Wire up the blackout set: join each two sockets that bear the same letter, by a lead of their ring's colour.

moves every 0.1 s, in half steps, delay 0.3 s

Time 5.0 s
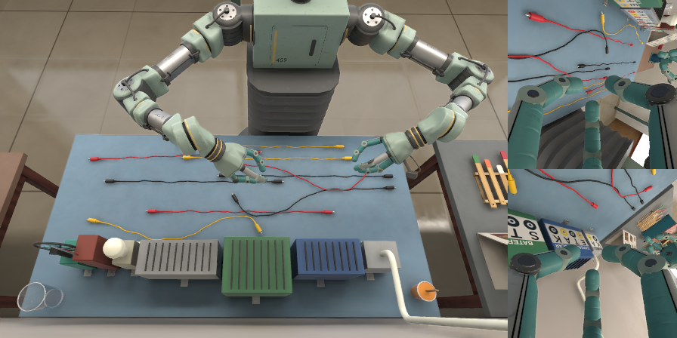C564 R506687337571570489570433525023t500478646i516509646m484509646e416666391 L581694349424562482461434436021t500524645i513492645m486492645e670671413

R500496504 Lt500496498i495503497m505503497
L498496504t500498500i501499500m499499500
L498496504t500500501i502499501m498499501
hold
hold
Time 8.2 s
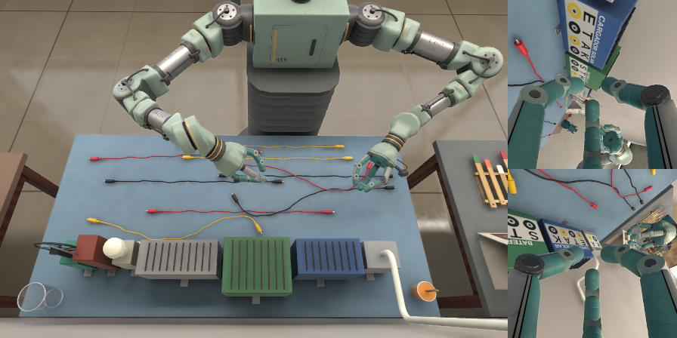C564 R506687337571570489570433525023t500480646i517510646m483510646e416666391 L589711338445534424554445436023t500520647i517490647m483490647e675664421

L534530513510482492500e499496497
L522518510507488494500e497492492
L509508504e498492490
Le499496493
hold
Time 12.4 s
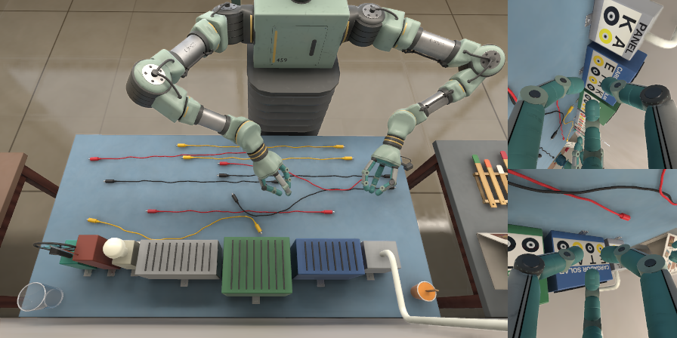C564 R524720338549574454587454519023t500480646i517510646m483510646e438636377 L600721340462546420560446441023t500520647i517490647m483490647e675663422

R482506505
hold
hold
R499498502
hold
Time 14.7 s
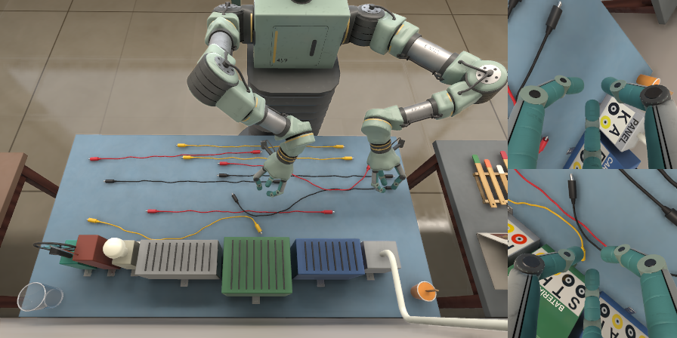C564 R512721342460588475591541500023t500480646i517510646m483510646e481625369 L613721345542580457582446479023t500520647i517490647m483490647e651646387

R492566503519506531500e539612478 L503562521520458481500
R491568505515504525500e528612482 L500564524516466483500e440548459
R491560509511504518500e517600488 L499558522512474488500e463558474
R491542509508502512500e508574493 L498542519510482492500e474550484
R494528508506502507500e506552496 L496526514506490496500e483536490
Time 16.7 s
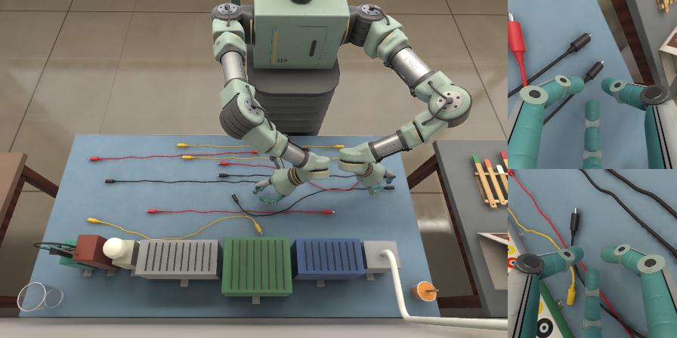C564 R508737344432573495573568505023t500480646i517510646m483510646e494652364 L616737353568574500574432499023t500520647i517490647m483490647e630652372

L537518501500492480500e496542498
L535522501502492477500
L526528501500494480500
L515530500
L506524501
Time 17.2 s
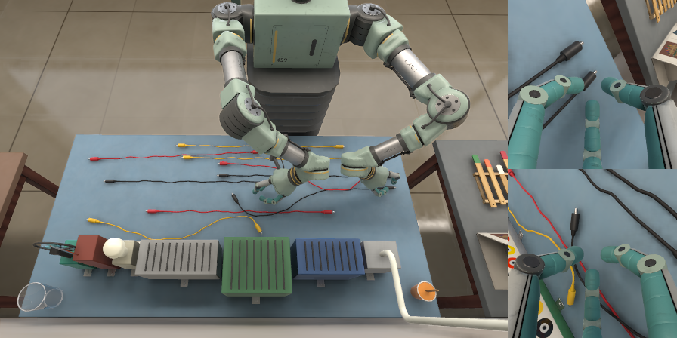C564 R508737344432573495573568505023t500480646i517510646m483510646e494652364 L623740353575566503566425502023t500520647i517490647m483490647e630657372

L502516501
hold
L499502502500500500500
hold
hold
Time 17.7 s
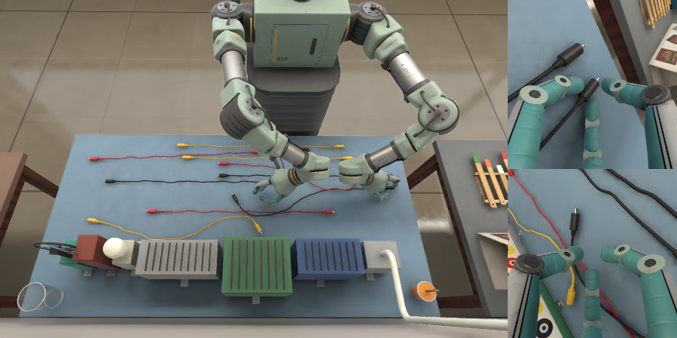C564 R508737344432573495573568505023t500480646i517510646m483510646e494652364 L626745352578563504562422503023t500520647i517491646m483491646e628662372

Li500498500m499498500
Lt500496500i496500500m503501500
L498500504t500495500i496501500m504501500
L498502504t500495500i496501500
L498504504t500495500i496501500m504501500
L499504502t500495500i500499500m500498500
Lt500499499i498499499m502499499
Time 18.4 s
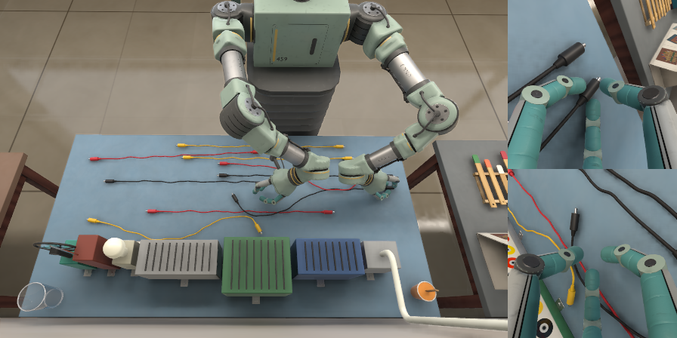C564 R508737344432573495573568505023t500480646i517510646m483510646e494652364 L626746352578563504562422503016t500516647i514493646m486493646e628662372

Lt500497498i494501498m506501498
L499492502t500495497i490503496m510503496
L498482504t500494496i489503495m511503495
L497468503t500495497
L494460504
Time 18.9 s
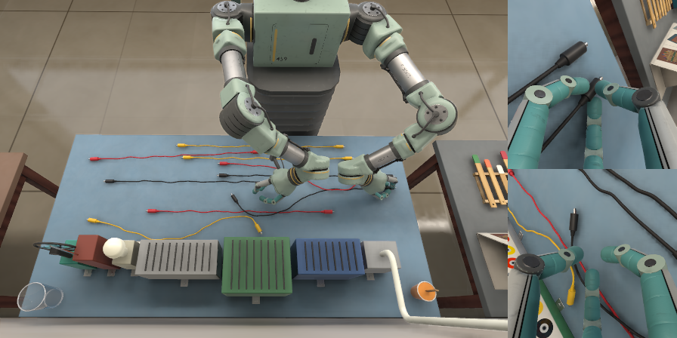C564 R508737344432573495573568505023t500480646i517510646m483510646e494652364 L626746352578562504562422503010t500512646i513496645m487496645e628663372

L492466503t500497499
L495480502
hold
Li489503495
hold
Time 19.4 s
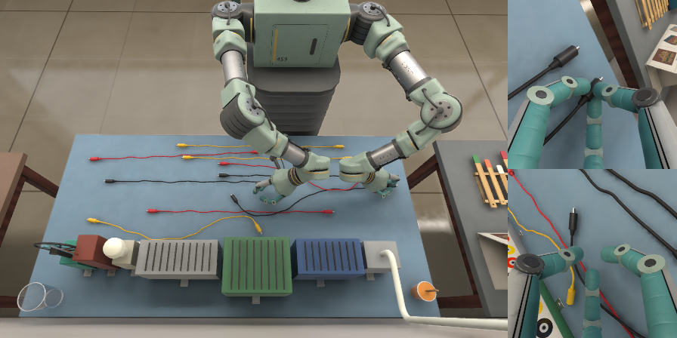C564 R508737344432573495573568505023t500480646i517510646m483510646e494652364 L625741353578563504563422503008t500510645i513496645m488496645e628658371

hold
L499496502
L507496503
L518496504m511503495
L537496506
R499498502 L555496505
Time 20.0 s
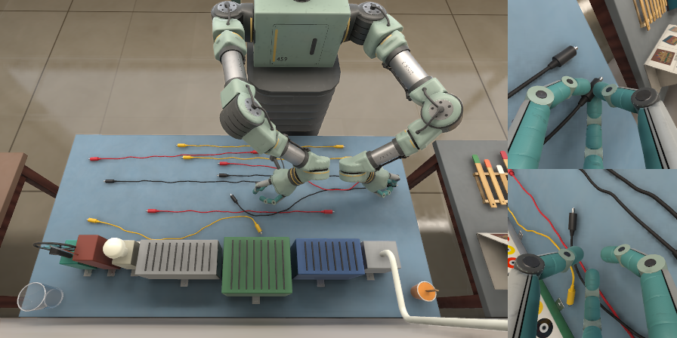C564 R508737344432573495573568505023t500480646i517510646m483510646e494652364 L625741352578563504562422503008t500510645i512496645m488496645e628658371

R499500502 L571496508i489502495e571524541
R499504502 L580496508e577528548
R499506502 L577498509e571526548
R499508502 L565496508t500498499e550512536
R497506501 L543496507e534510527
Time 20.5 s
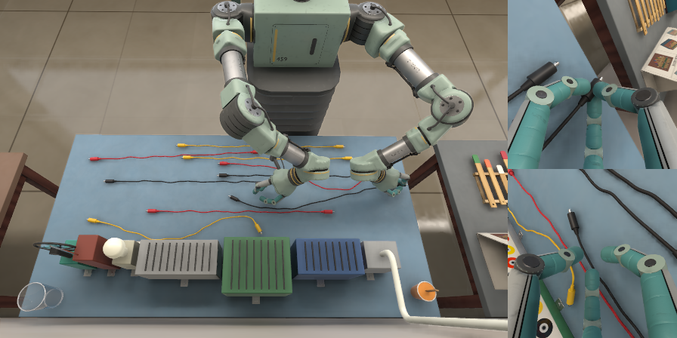C564 R508738344432573495573568505023t500480646i517510646m483510646e494652364 L637741353578563504563422503008t500510645i512496645m488496645e640660378

R497504503502500501500 L526496505
L512496503
R497500503
Lm511502495
hold
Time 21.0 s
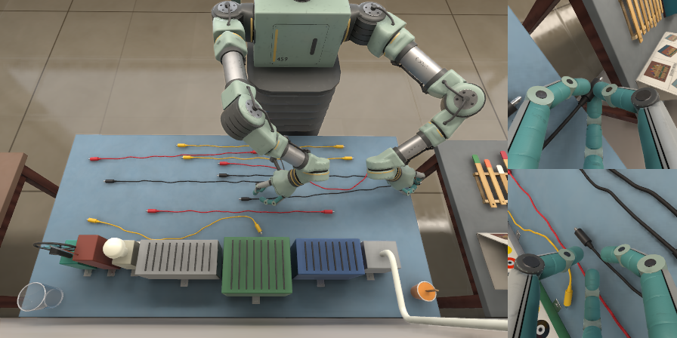C564 R508739344432573495573568506023t500480646i517510646m483510646e494654364 L648741354578563504563422503008t500510645i512496645m488496645e648661384

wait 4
L497496501
hold
hold
R493498501 L497496503m512502494
R487498500499500502500
R472500498498502505500 Li488502494
R462504496498504510500e487522499
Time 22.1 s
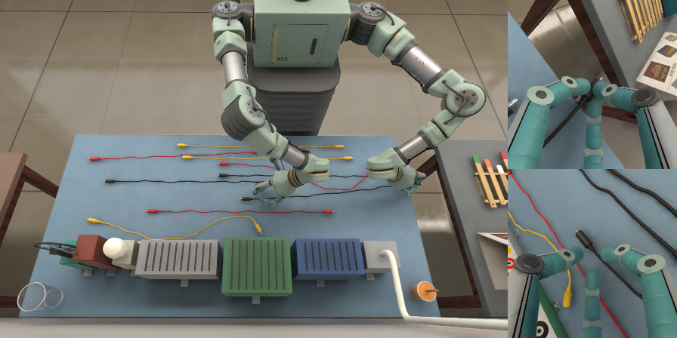C564 R508739343432573496573568506023t500480646i517510646m483510646e494654364 L648741354578563504562422503008t500510645i512496645m488496645e648661384

R455508493497508516500e489538499
R457516493497510521500e499550502
R465522495498508519500e503558503
R477528498e503554503
R487524500500502504500e498542504
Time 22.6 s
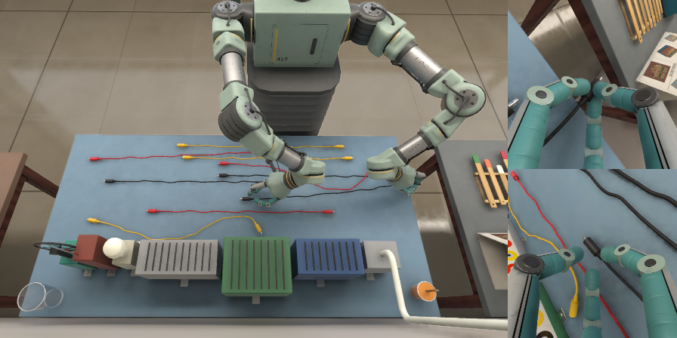C564 R502740342427568497568573503023t500480646i517510646m483510646e492658364 L648741354578563504562422503008t500510645i512496645m488496645e648661384

R493518501
R497508503
hold
Lt500499499
Ri501502501m500502501
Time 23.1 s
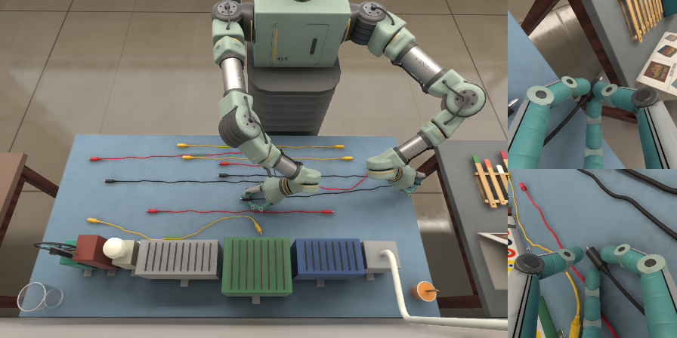C564 R497746341422563499563578500023t500480646i517509646m483509646e492665364 L648741354578563504562422503008t500510645i512496645m488496645e648661384

hold
Rt500504500i497500501m503500501
R498502504t500505500i496499500m504499500
R498504504t500505500i496499500m505499500
R497506501t500505500i495499500m505498500
Rt500505500i500502500m501501500
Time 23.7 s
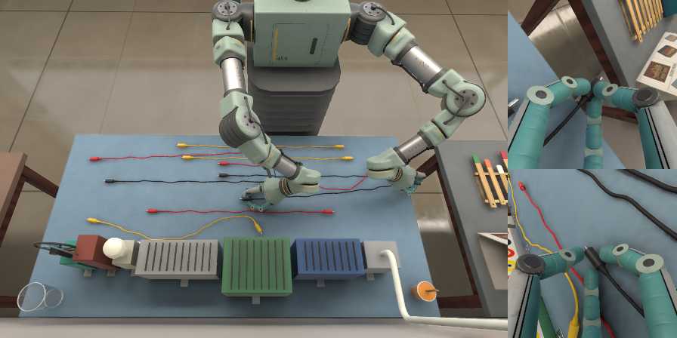C564 R498746342422563499563578501018t500483646i515507647m485507647e492665364 L648741354578563504562422503008t500510645i512496645m488496645e648661384

R497504503t500501500i498502500m502501500
R497502503t500502498i494500497m506500497
R497494503t500505497i490498496m510497496
R498484504t500506496i488497494m512496494
R501468503t500505497i489497495
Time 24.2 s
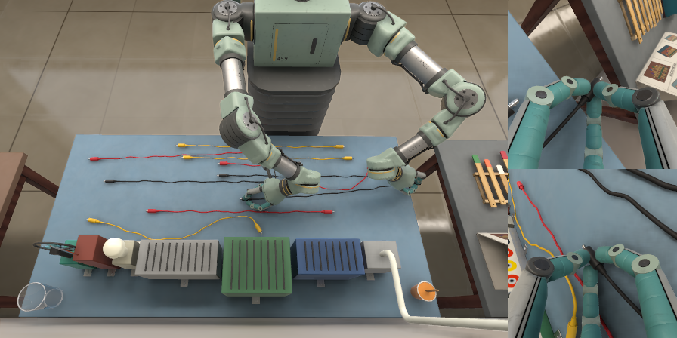C564 R498747341422563499563578501011t500488646i514504646m487504646e492666364 L648741354578563504563422503008t500510645i512496645m488496645e648661384

R503460503t500504498 Lt500499500
R503468503
R501482503
hold
hold
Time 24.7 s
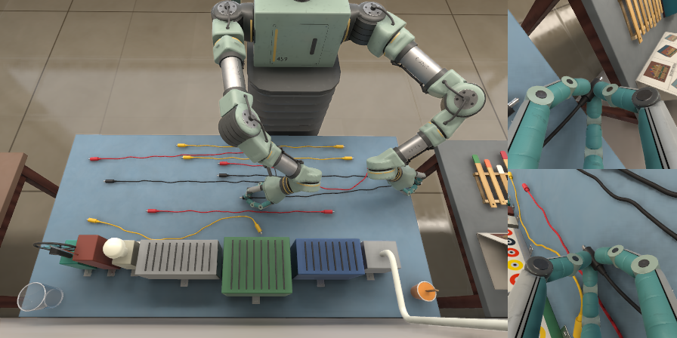C564 R498741342422563499563578501008t500490645i513504645m488504646e492661364 L648741354578563504562422503008t500510645i512496645m488496645e648661384

hold
R497482501i489496495 L496482500
R494468499500496500500 L488466497500504500500
R478450494500486500500 L459450488500514500500
R460446491500474500500t500503498m512497494 L425446481500528500500
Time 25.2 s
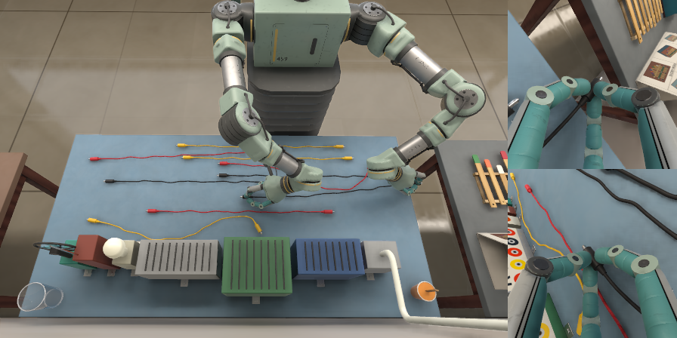C564 R498741342422563499563578501008t500490645i513504645m488504646e492661364 L648740354578563504562422503008t500510645i512496645m488496645e648661384

R441450484500462500500 L387450473500542500500
R428460480500454500500 L363456468500550500500
R421470479500450500500e385492507 L350468467500556500500e412492447
R419476480500446500500t500503499 L348476466500558500500e412504451
R421484481500446500500 L349484468500558500500e412516457
